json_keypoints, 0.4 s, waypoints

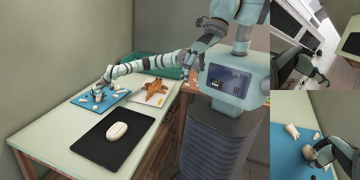R 437 -588 896, -14 -15 -98, 75 -66 0, 34, tips 13 14 104, 18 60 105, 4 61 105. L 467 25 1266, 0 0 -100, -100 0 0, 81, tips 13 10 103, 18 -89 104, 3 -90 105. Base. Camera 936 278 1474, -60 -65 -47, -74 67 2
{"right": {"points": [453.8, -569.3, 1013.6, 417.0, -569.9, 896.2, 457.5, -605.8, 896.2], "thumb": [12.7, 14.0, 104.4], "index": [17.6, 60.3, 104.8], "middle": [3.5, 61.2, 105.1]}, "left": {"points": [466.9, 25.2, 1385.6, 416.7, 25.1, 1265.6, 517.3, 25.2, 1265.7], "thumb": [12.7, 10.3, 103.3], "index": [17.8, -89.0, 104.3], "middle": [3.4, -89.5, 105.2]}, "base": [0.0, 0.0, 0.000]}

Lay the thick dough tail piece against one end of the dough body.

{"right": {"points": [471.4, -536.4, 1061.6, 440.4, -540.7, 944.2, 468.1, -567.4, 944.1], "thumb": [12.9, 19.9, 103.7], "index": [17.5, 57.0, 104.3], "middle": [3.5, 58.1, 104.9]}, "left": {"points": [466.6, 25.5, 1385.7, 416.5, 25.4, 1265.7, 517.1, 25.4, 1265.8]}}
